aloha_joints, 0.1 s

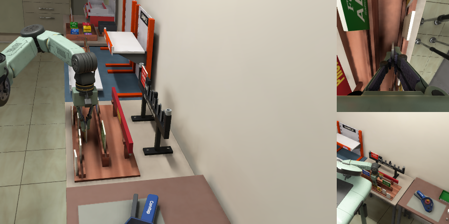R joints -66 101 78 138 73 90 19, 534 -31 876, 0 0 -100, -100 6 0, 4. Torso joints 617. Base. Camera 317 -1165 1530, 39 80 -45, 91 -39 9
[-1.143, 1.763, 1.353, 2.416, 1.281, 1.569, 0.332, 0.03, 0.617, 0.000, 0.000, 0.000]

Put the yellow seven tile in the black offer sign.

[-1.144, 1.772, 1.327, 2.409, 1.256, 1.581, 0.335, 0.00, 0.618, 0.000, 0.000, 0.000]
